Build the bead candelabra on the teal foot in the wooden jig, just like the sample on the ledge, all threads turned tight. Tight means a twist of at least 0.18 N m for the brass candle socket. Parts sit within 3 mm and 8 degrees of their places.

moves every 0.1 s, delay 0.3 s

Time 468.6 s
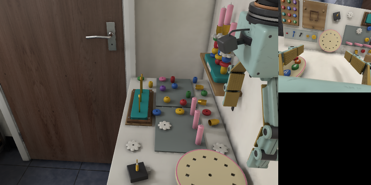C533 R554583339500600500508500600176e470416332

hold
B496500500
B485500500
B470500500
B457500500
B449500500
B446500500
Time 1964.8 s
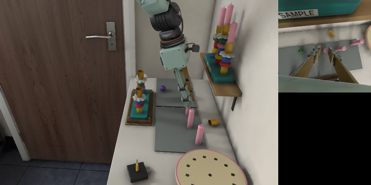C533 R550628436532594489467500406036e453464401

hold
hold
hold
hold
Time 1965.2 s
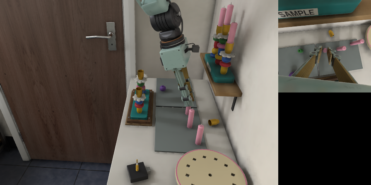C533 R550628436532594489467500406019e453464401

R500500500500500500493
R500500500500500500504
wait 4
R500491500
R500484500
R499490500
R500504500
R501512500
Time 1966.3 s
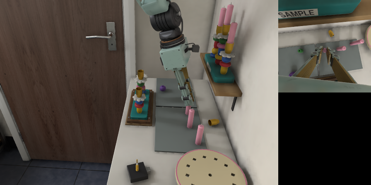C533 R550626436533594489467500406018e452462401

R500510500
R500506500
R500502500
hold
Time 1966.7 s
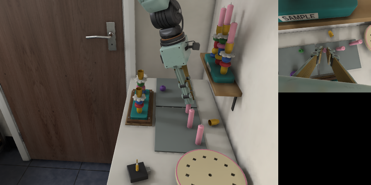C533 R550627436532594488467500406018e453464401

hold
R500500500500500500511
hold
hold
hold
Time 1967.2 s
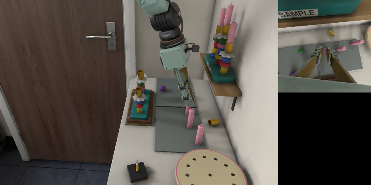C533 R550628436532594489467500406018e453464401

hold
hold
hold
hold
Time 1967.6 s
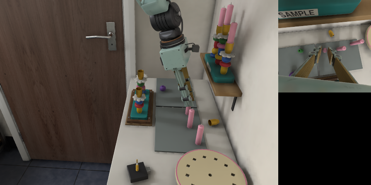C533 R550628436532594489467500406030e453464401

hold
hold
hold
hold
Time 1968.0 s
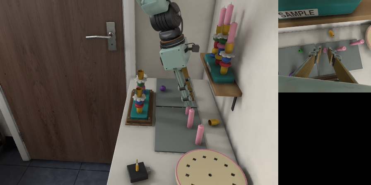C533 R550628436532594489467500406030e453464401

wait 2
R500483500
R500468500500500500506
R499466500
R500480500
R500493500
hold
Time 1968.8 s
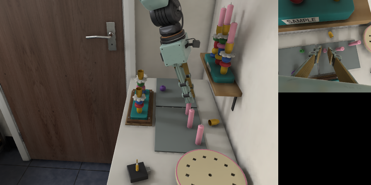C533 R549619436533594489467500406032e449457399

hold
hold
hold
hold
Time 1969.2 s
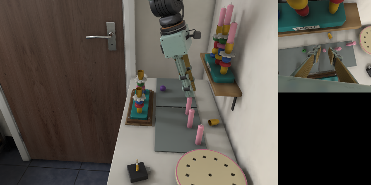C533 R549616436532594489467500406036e449456399

R500515500
R500530500
R501533500
R500522499
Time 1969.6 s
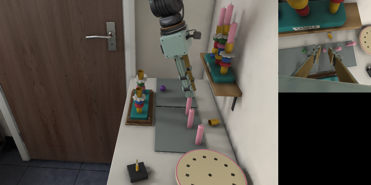C533 R549617436532594489467500406036e449458399

R500509500
R499505500
hold
R500500500500500500478
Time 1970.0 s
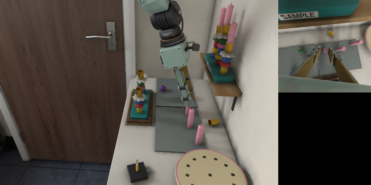C533 R550628436532594488467500406036e453464401

R500500500
hold
hold
hold
